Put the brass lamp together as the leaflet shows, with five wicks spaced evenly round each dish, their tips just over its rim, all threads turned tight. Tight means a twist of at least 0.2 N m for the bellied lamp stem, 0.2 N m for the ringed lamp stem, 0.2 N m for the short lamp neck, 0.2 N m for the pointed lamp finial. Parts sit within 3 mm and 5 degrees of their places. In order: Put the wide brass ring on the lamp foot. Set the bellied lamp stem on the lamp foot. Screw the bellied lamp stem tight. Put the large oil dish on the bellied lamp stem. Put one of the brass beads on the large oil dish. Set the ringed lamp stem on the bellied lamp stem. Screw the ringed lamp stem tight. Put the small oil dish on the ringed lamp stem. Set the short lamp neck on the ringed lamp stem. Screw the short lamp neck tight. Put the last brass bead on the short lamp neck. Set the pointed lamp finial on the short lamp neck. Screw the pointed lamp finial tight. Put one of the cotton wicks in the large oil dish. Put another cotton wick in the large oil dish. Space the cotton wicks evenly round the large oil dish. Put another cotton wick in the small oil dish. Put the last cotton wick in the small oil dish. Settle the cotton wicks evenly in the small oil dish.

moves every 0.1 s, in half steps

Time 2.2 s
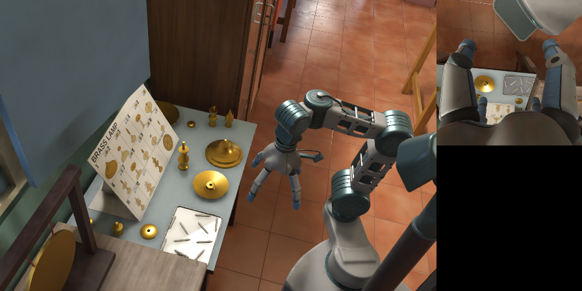C546 R559736443500600500419500442160t500407658i593500658m500593658r407500658e627680442

hold
R500496500
R500486500e500486500
R500470500e499470498
R500456500e500458500
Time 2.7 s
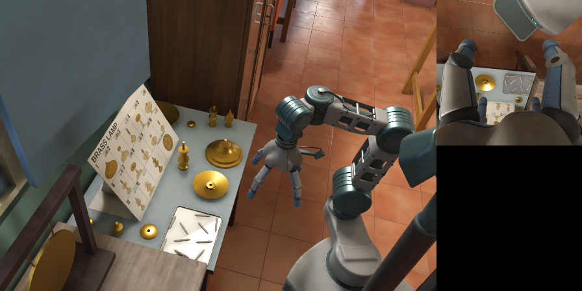C546 R559732443500600500419500442160t500407658i593500658m500593658r407500658e627677442

R502446499e503454505
R502444499e503454505
R500448500e501454502
R498452501e502456499
R500452500e502456499
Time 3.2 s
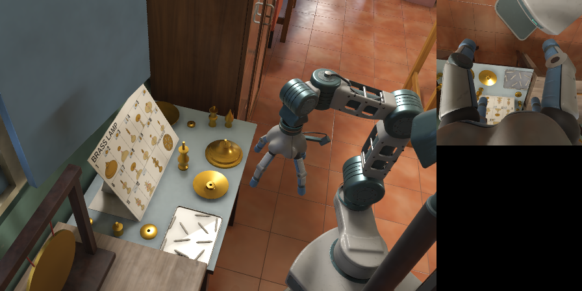C546 R559718443500600501419500442160t500407658i593500658m500593658r407500658e628664443

R500452500e501456497
R500452500e499456498
R500454500e499456498
R500456500e498458496
R500464500e495458494
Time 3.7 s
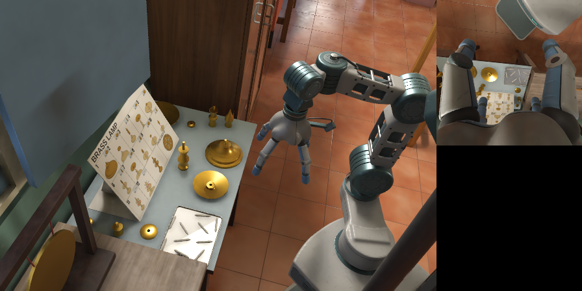C546 R559706443500600500419500442160t500407658i593500658m500593658r407500658e628652443

R500476500e496470491
hold
hold
hold
hold
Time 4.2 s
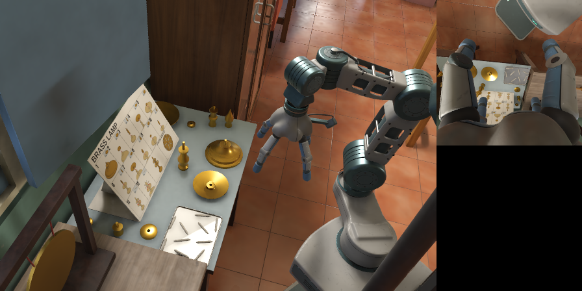C546 R559704443500600500419500442160t500407658i593500658m500593658r407500658e627648442

hold
B502500500
B510500499
B523500497
B536500495
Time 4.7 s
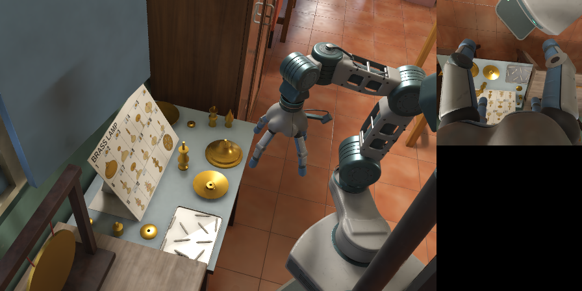C546 R555704449500600500418500442160t500407658i593500658m500593658r407500658e625648446

B547500494
B555500493
B558500493
B557499492
B552499493
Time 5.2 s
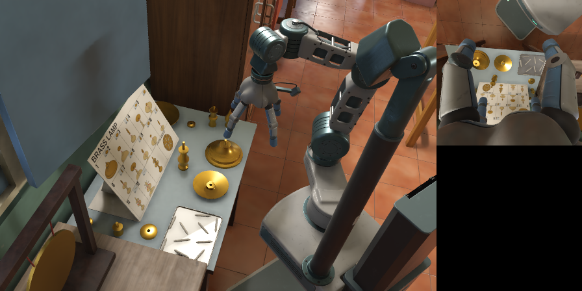C546 R539704476500600500417500445160t500407658i593500658m500593658r407500658e609648471

B544500496
B533500498
B520500497
hold
hold
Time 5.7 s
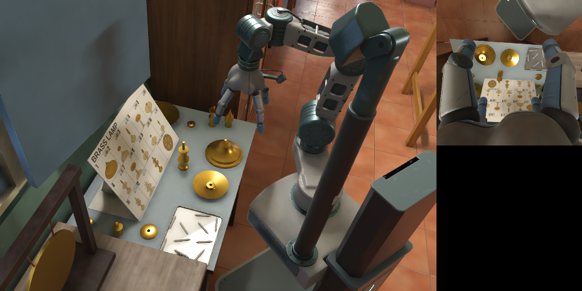C546 R533704487500600500416500445160t500407658i593500658m500593658r407500658e601648483

hold
hold
hold
hold
hold
hold
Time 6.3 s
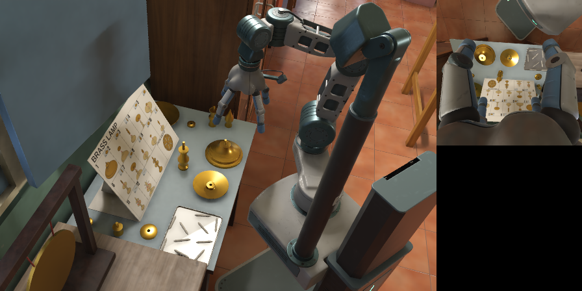C546 R533704487500600500416500445160t500407658i593500658m500593658r407500658e601648483

R485506492499502498500t500509500i491500500m500491500r509500500
R466512481497504499500t500512500i488500500m500488500r512500500
R441522467496508497500t500511500i489500500m500489500r511500500e452502493
R425532457496510497500t500511499i490500499m500490499r510500499
R415540450496510497500t500511500i489500500m500490500r511500500
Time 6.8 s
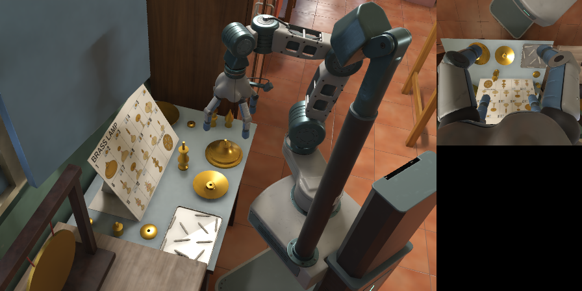C546 R522709480502600497413500450139t500422658i580500658m500580658r420500658e591648483

R418546451497510499500t500511500i489500500m500489500r511500500
R424554455500508500500t500512500i489500500m500489500r511500500
R427564456501506502500t500511500i489500500m500489500r511500500
R430570459501506502500t500511500i489500500m500489500r511500500
R433576459502506504500t500512500i489500500m500489500r511500500
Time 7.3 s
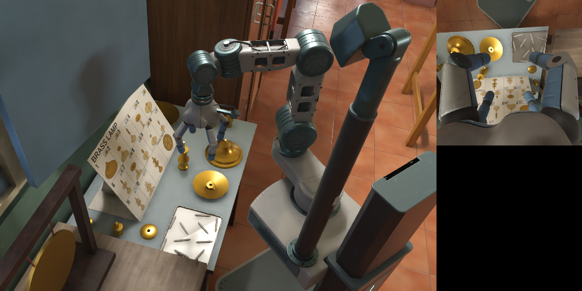C546 R502725468504600496410502456104t500440658i563500658m500563658r437500658e570647480

R435578459504504504500t500512500i489500500m500489500r511500500
R437580458504504504500t500512500i488500500m500488500r512500500
R438580459502506504500t500505500i488500500m500488500r512500500
R438582461502506504500t500505500i495500500m500495500r505500500
R441584462502504504500i494500500m500494500r506500500
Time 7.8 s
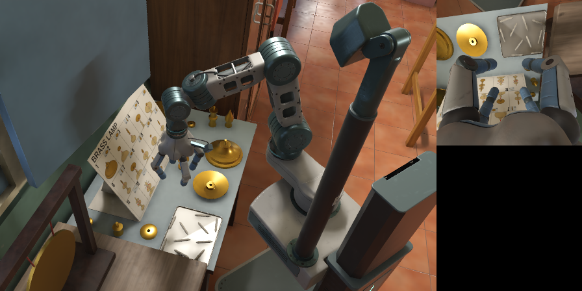C546 R485746458503600498408502461074t500454658i547500658m500547658r453500658e548651473

R446586462502504504500t500507499i491500498m500491498r509500498
R447586461502506504500t500501500i497500500m500497500r503500500
R447588461500506504500t500499500
R450590462500506504500
R453590463499506503500i501500500m500501500r499500500
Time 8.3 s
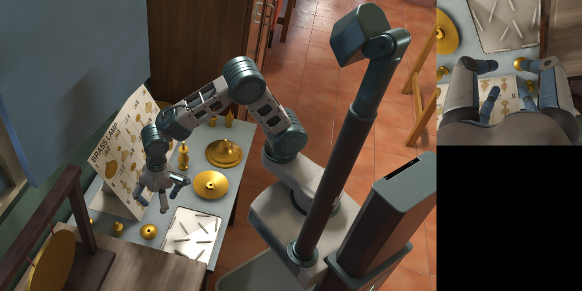C546 R471770448501600500406501465067t500457658i543500658m500543658r457500658e526661463

R453590463501504502500
R454586465501504502500
R468572476499504503500
R485552487
R496528496
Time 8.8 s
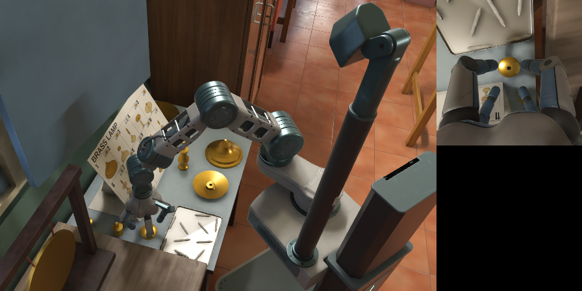C546 R462790440501600500405501469068t500457658i543500658m500544658r457500658e511674455

hold
hold
hold
hold
R501518502e496514502
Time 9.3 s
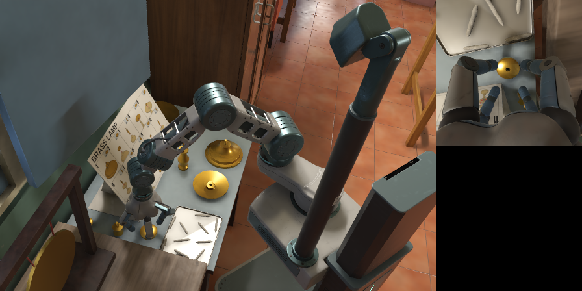C546 R461792440500600500405500469068t500457658i543500658m500544658r457500658e510675455

R503536501e491526500
R503544501
R504538498501500502500
R502522499
hold
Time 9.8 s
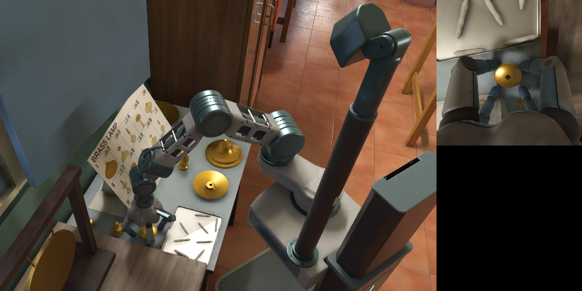C546 R462800440500600500405500469068t500457657i543500657m500544657r457500657e508680454

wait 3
R500506500
R501510502i501500500
R501516502
R500500500t500499500
hold
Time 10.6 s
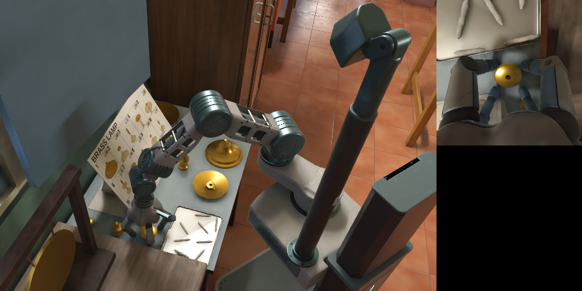C546 R462800440500600500405500469068t500456657i544500657m500544657r457500657e508681454

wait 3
Rt500501500
hold
R501502502
hold
hold
R503502501
hold
Rt500499501
R503502501i500500501
hold
hold
Rt500505500i494500500m500495500r505500500
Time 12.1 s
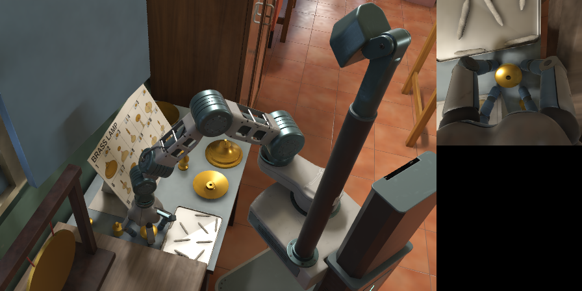C546 R462800440500600500405500469067t500457658i544500658m500544657r457500657e508680454

R503504501
Rt500506500i494500500m500495500r505500500
Rt500506500i494500500m500495500r505500500
Rt500506500i494500500m500495500r505500500
Rt500501499i497500499m500495500r505500500
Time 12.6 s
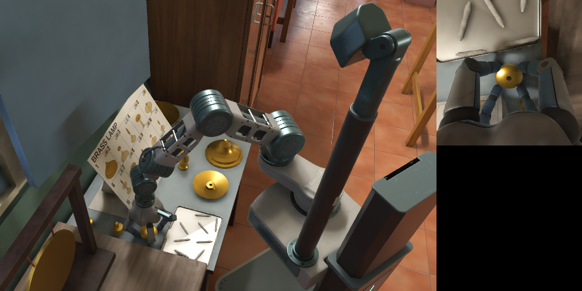C546 R463800440500600500405500469054t500463658i538500658m500536657r463500658e508680454

Ri499500499m500495500r501500500
Rt500502499i498500499m500499500
Rt500507498i492500498m500496498r506500498
Rt500510498i487500497m500491497r511500497
R498500501t500511497i484500495m500487495r515500495
R504486507
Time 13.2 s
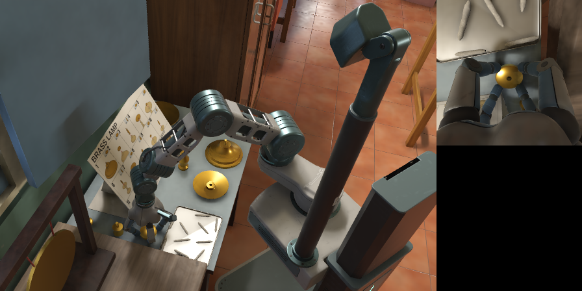C546 R463800440500600500405500469050t500464657i537500658m500533657r465500657e508680454

R511472517500498500500
R530462539500492500500m500488496
R546462562500488500500
R555464575500484500500
R558464581500484500500
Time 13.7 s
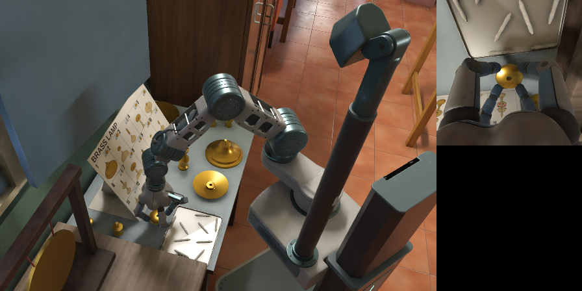C546 R471791452499600500408499461050t500464657i536500657m500533657r465500657e517671463

R560464580500484500500
R560466582501484497500
R560468582501484497500
R560470582499482498500
R560474582499482498500
